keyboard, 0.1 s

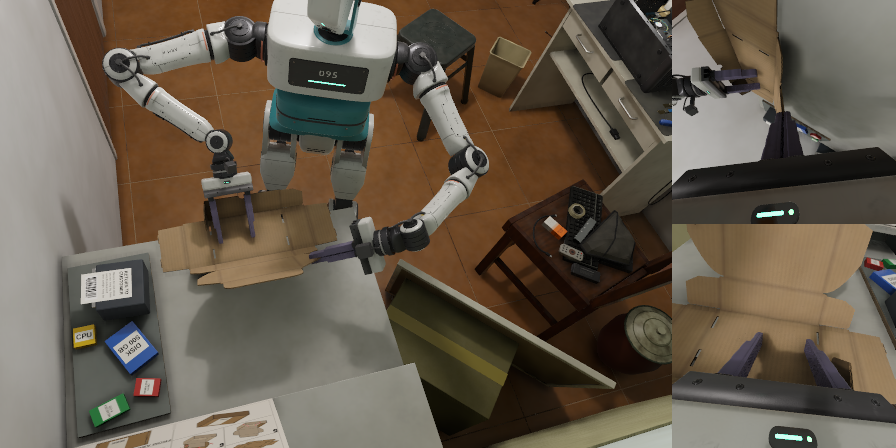R -119 1284 668, 21 64 -74, -96 0 -28, 76. L 91 1181 565, -86 51 -3, 38 60 -71, 2. Base. Camera 2144, 11 87 49, 99 -12 0

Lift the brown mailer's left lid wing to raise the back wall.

R> s1 L> w1 k1 x2
